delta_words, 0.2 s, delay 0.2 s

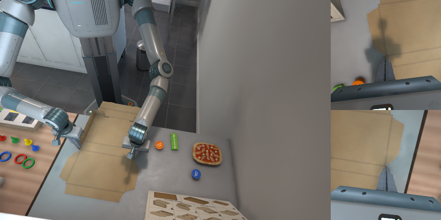R -360 918 399, 8 100 -1, -99 8 14, 2. L -53 919 359, -7 100 1, -99 -8 13, 2. Base. Camera 1757, 10 80 59, 99 -12 0

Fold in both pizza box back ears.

R down 2 away 1 tipright 1 close 2 L down 2 away 1 tipleft 2 close 2 B500500500
